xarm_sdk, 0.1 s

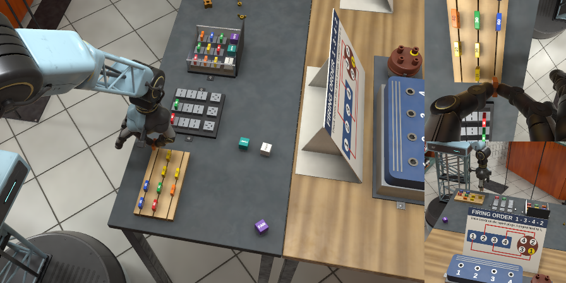R 421 430 105, -8 -1 -100, -100 -5 8, 2, tips 0 -14 175, 30 96 176, 0 12 177, -30 97 175. Camera 795 -154 1177, -17 49 -85, 97 24 -5
arm.set_servo_cartesian([421.1, 430.2, 105.3, 175.6, -0.1, -87.0])
arm.set_gripper_position(13)
arm.move_thumb(0.0, -14.0, 174.7)
arm.move_index(30.3, 96.0, 175.8)
arm.move_middle(0.0, 11.6, 177.3)
arm.move_ring(-30.3, 97.1, 175.4)

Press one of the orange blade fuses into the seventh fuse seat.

arm.set_servo_cartesian([422.9, 485.6, 109.1, 175.1, 0.0, -87.1])
arm.set_gripper_position(0)
arm.move_thumb(0.0, 5.8, 164.8)
arm.move_index(30.3, 95.8, 175.9)
arm.move_middle(0.0, -20.5, 159.3)
arm.move_ring(-30.3, 94.0, 176.4)
